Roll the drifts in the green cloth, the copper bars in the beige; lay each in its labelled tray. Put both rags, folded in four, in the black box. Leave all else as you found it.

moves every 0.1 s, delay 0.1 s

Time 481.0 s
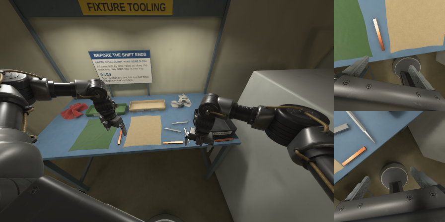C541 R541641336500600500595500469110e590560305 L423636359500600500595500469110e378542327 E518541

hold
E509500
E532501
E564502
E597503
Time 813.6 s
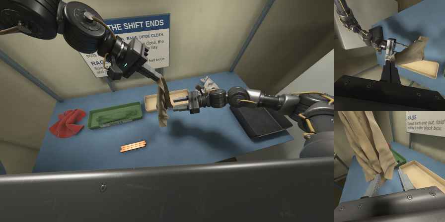C557 R506621339406534506507500600048e625581307 L492566329570571511429568515001e382516308 E497557

R496501499500500500503
hold
R501500499500500500489
hold
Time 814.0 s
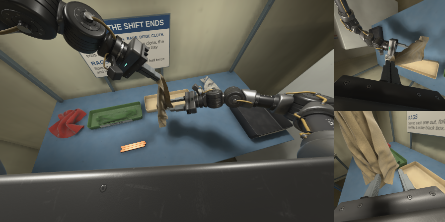C557 R504621339406534506507500600051e625582307 L492566329570571511429568515001e382516308 E497557

hold
R499501500
R499501500500500500488
hold
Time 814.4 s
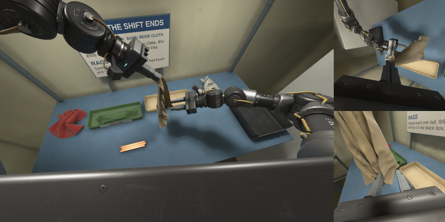C557 R504621338406534506507500600030e625582307 L492566329570571511429568515001e382516308 E497557

R501500500500500500490
R500500500500500500490
R500500500500500500497
hold
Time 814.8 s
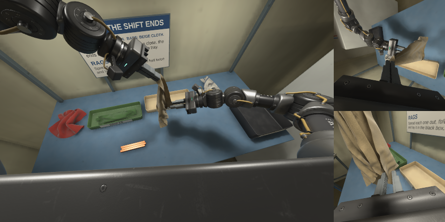C557 R504621339406534506507500600015e625582307 L492566329570571511429568515001e382516308 E497557

hold
hold
R500501500500500500494
R500501500500500500494
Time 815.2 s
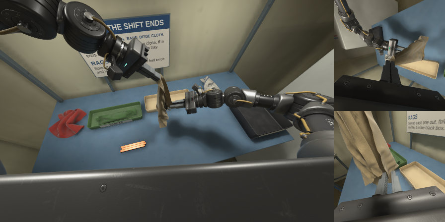C557 R504621339406534506507500600005e625582307 L492566329570571511429568515001e382516308 E497557

R500500499500500500495
hold
hold
hold
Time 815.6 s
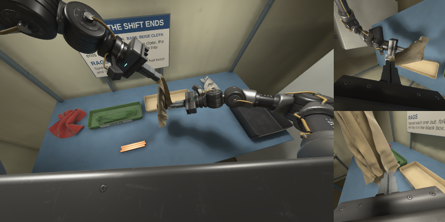C557 R504621338406534506507500600002e625582307 L492566329570571511429568515001e382516308 E497557

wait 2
R508494502500498494500 L498504500504505503500
R516487504501497488500 L495508501508509506500
R520484505501496485500 L494509501510511508500
R521484504501496484500 L493510501510511508500
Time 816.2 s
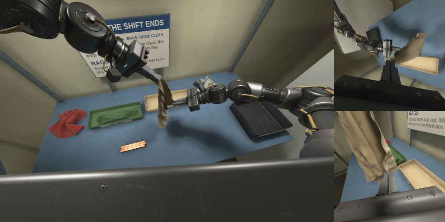C557 R510617340412546504503498600002e627572309 L490569329566575511426561528001e383515308 E497557

R520484505501495485500 L494509501509511508500
R520484505501495485500 L493509501509511508500
R521484505500496485500 L493509501510511508500
R521483505501496484500e495463508 L493510501509511508500
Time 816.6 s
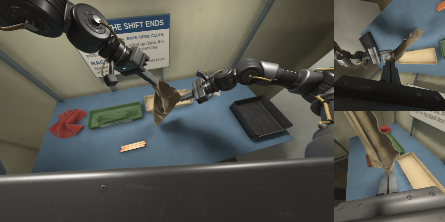C557 R519610342424565499497497600002e627558313 L488572329559580511426547548001e386512309 E497557

R517483504502496484500e491461511 L495510501508511507500
R514483502503496484500e489465511 L496511501506510506500
R513483502503496484500e487467510 L495512501505509506500
R512481502503496484500 L496511502505510506500
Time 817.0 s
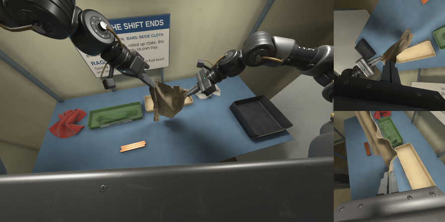C557 R526603343441580498490495599002e623543317 L485577330552585511431535563001e388511310 E497557

R513482502503496484500 L496512501505510506500
R514481502504496484500 L496513501505510506500
R514482502504496485500 L496512501505510506500
R513481502503496484500 L496511501506510506500
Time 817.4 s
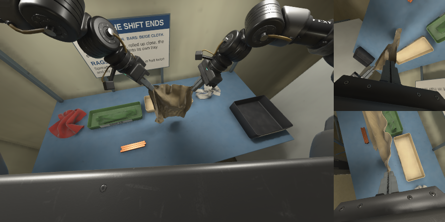C557 R532595344460592500483493598002e616529320 L484582331546588510439524575001e391511312 E497557

R513481502503496484500e477462503 L496512501506510506500
R513482502503496485500e478459499 L496512502505509506500
R508488501502497491500e486472497 L497507501503506503500
R503496500501499496500
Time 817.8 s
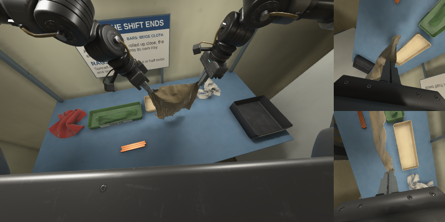C557 R537588345479598502477493597002e608515320 L483586331541591510447514584001e394511313 E497557

hold
hold
hold
hold
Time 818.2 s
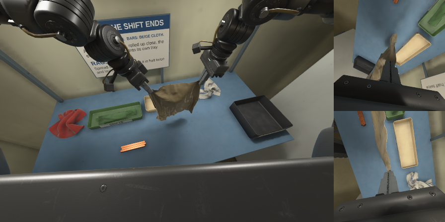C557 R537588345480598502477493597002e607514320 L482586331541591510447514584001e394511313 E497557

hold
L500501500
R500500500 L500501501
hold
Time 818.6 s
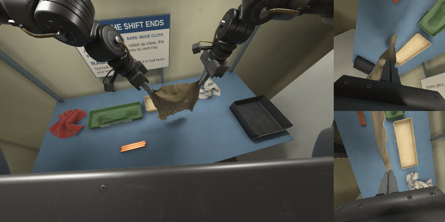C557 R537587345480598502477493597002e607514320 L482586332541591510447514584001e394511313 E497557

hold
hold
hold
hold
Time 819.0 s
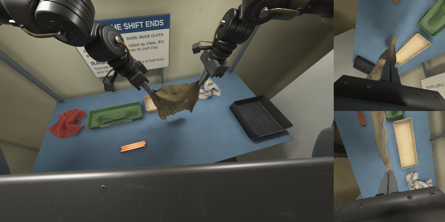C557 R537587345480598502477493597002e607514320 L482586332541591510447514584001e394511313 E497557

hold
hold
hold
hold
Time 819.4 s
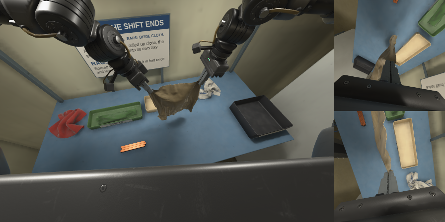C557 R537587345480598502477493597002e607514320 L482586332541591510447514584001e394511313 E497557

hold
hold
hold
hold
